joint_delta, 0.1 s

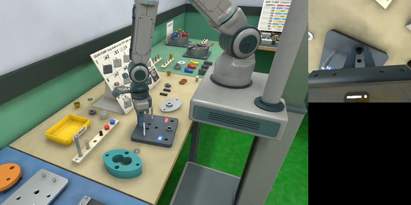R joints -36 43 0 129 1 9 -3, 362 224 34, 0 1 -100, 63 -78 0, 19. Torso joints 614. Base. Camera 33 831 550, 35 -78 -52, -92 -40 0

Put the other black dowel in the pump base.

R497499497500500502501507 B500500500
